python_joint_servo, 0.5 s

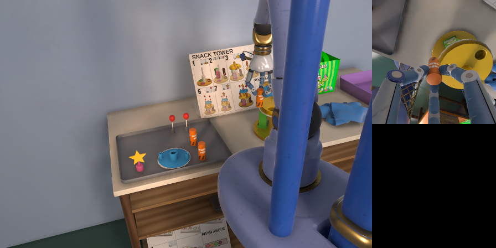R joints 17 19 -16 112 7 50 73, 413 -210 206, 0 0 -100, -34 -94 0, 21, tips 0 -18 146, 16 9 146, -17 10 146. Torso joints 530. Base. Camera -363 517 711, 76 -39 -52, -50 -86 -7
arm.servo_j([0.301, 0.329, -0.281, 1.956, 0.122, 0.869, 1.274])
arm.gripper.move(0.021)
arm.move_thumb(0.000, -0.018, 0.146)
arm.move_index(0.016, 0.009, 0.146)
arm.move_middle(-0.017, 0.010, 0.146)
torso.move(0.530)
base.move(0.000, 0.000, 0.000)

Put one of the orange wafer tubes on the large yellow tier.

arm.servo_j([0.395, 0.350, -0.309, 1.941, 0.136, 0.872, 1.146])
arm.gripper.move(0.007)
arm.move_thumb(0.000, -0.008, 0.142)
arm.move_index(0.003, 0.001, 0.139)
arm.move_middle(-0.004, 0.003, 0.140)
